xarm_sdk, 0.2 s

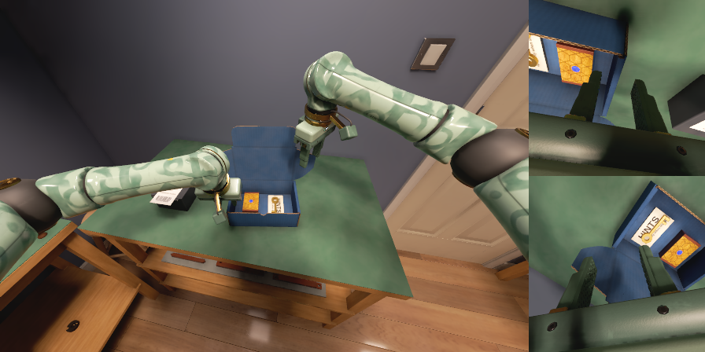R 566 -141 241, 11 -4 -99, -68 73 -11, 50. L 516 106 113, 34 -2 -94, 4 100 0, 35. Base. Camera 165 -2 541, 74 -2 -68, -2 -100 0
right.set_servo_cartesian([565.8, -140.5, 241.5, -173.9, 3.2, -136.8])
right.set_gripper_position(387)
left.set_servo_cartesian([516.2, 105.9, 113.0, -179.7, 20.1, 178.0])
left.set_gripper_position(274)
base.move(0.0, 0.0, 0.0)

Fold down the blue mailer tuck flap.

right.set_servo_cartesian([570.6, -163.7, 286.0, -172.0, 2.3, -124.7])
left.set_servo_cartesian([516.0, 106.6, 113.3, -179.7, 20.1, 178.0])
